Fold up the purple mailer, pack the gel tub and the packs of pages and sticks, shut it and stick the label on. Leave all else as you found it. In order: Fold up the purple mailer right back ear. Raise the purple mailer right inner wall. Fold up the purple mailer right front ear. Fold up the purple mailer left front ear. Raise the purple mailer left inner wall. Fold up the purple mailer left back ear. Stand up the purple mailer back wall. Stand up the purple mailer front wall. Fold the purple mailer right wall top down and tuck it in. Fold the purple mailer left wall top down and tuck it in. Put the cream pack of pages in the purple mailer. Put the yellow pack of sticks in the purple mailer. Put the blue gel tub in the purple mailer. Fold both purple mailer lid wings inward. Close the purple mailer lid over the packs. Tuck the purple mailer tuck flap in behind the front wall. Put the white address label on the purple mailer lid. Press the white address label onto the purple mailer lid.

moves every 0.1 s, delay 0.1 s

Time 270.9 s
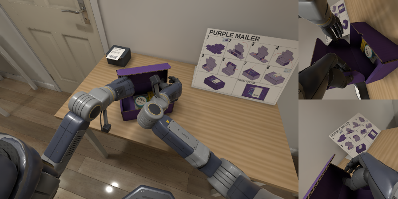C552 R518613364484535592599501517016t516531625i521562626m504564625r487563622l473566609e556624269 L471616357480557580404504473000t516462624i521448626m504450626r488452622l472451609e415627260 E512552

Rt500505499i500493499m500495500r500494500l500496500
Rt500506499i500493499m500495500r500494500l500496500
Rt500505500i500495500m500495500r500494500l500496500
Rt500499500i499500500m500495500l500496500
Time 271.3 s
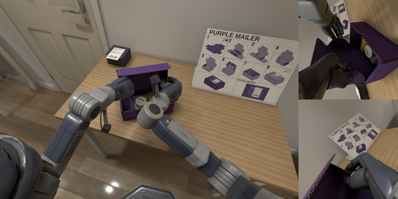C552 R518613364484535592599501517004t515537624i521554625m504557625r487555622l473560609e556624269 L471616357480557580404504473000t516462624i521448626m504450626r488452622l472451609e415627260 E512552

Ri500500499m500495500l500496500
Rt500505499i500495499m500500499r500496499l500492500
Rt501511497i500492498m500500499
Rt501516495i499490497m500499499
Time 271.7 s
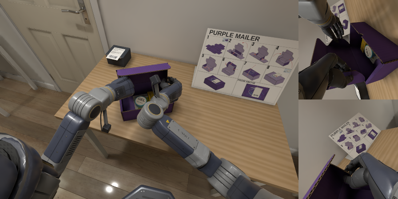C552 R518613364484535592599501517001t515537625i521554626m504552625r487550622l473554609e556624269 L471616357480557580404504473000t516462624i521448626m504450626r488453622l472451609e415627260 E512552

Rt501516494i499490496m500498499r501498499
Ri499490496l500499500
hold
Rt501515495i499489496
hold
R500499499500500500500
